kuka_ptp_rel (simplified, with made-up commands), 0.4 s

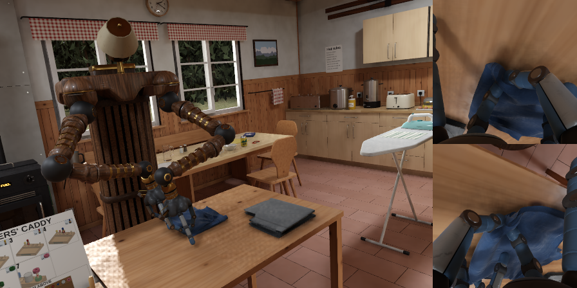R joints 34 70 -129 131 39 -66 39, 364 13 821, 7 25 -97, 29 92 26, 2, tips 0 -11 177, 126 0 173, 1 10 177, -128 0 171. L joints 20 68 -109 99 59 -90 159, 570 20 823, 7 24 -97, -28 -92 -25, 4, tips 0 11 177, 128 0 171, -1 -12 177, -127 0 172. Torso joints 413. Base. Camera 1796 -564 1481, -82 53 -20, 56 82 -10

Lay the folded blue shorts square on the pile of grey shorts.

R: PTP_REL {A1 -1.79, A2 1.23, A3 2.50, A4 1.33, A5 3.42, A6 -3.42, A7 0.79}
R: GRIP(0.0)
R: SET_index({index_x -1.0, index_y 0.0, index_z 1.1})
R: SET_ring({ring_x 5.5, ring_y 0.0, ring_z 3.4})
L: PTP_REL {A1 1.64, A2 0.60, A3 1.48, A4 2.23, A5 0.91, A6 -0.40, A7 -0.45}
L: GRIP(0.3)
L: SET_index({index_x -6.0, index_y 0.0, index_z 4.1})
L: SET_ring({ring_x 5.8, ring_y 0.0, ring_z 2.8})
